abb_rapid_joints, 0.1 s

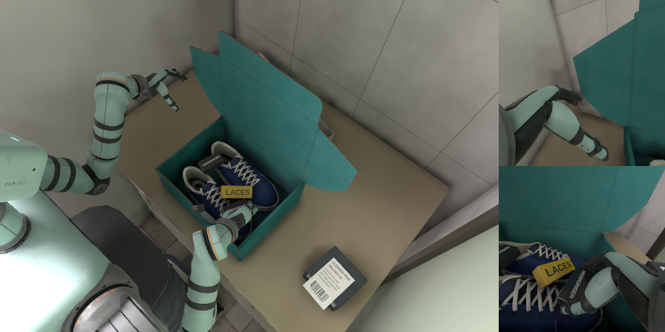R joints -2 14 -20 137 25 -92 93, 388 -137 105, 27 51 -82, 88 -47 0, 64, tips 12 2 104, 17 78 105, 4 79 105. L joints 29 -2 3 129 34 -117 84, 507 175 250, 41 -42 -81, -83 -53 -15, 81, tips 13 11 103, 18 -89 104, 4 -90 105. Torso joints 283. Base. Camera 138 -392 990, 37 31 -87, 65 -76 1
T_ROB_R: MoveAbsJ [-2.4,14.4,-19.9,136.7,25.5,-92.0,93.4], vmax, fine, tool0;
T_ROB_R: g_MoveTo 64.2;
T_ROB_R: Set_thumb [12.4,1.6,104.5];
T_ROB_R: Set_index [17.4,77.9,105.1];
T_ROB_R: Set_middle [3.6,78.8,105.4];
T_ROB_L: MoveAbsJ [28.6,-1.7,3.3,128.9,34.4,-116.7,83.6], vmax, fine, tool0;
T_ROB_L: g_MoveTo 80.6;
T_ROB_L: Set_thumb [12.9,10.9,103.1];
T_ROB_L: Set_index [17.7,-89.3,104.0];
T_ROB_L: Set_middle [3.7,-89.8,104.9];
Set_torso [283.3];
Set_base [0.0,0.0,0.0];

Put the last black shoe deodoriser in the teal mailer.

T_ROB_R: MoveAbsJ [-3.1,15.0,-20.4,135.6,24.4,-89.4,92.8], vmax, fine, tool0;
T_ROB_R: g_MoveTo 49.4;
T_ROB_R: Set_thumb [12.4,8.6,104.5];
T_ROB_R: Set_index [17.4,72.9,105.1];
T_ROB_R: Set_middle [3.6,76.8,105.4];
T_ROB_L: Set_thumb [12.9,10.7,103.0];
T_ROB_L: Set_index [17.6,-89.5,104.0];
T_ROB_L: Set_middle [3.7,-90.0,104.9];
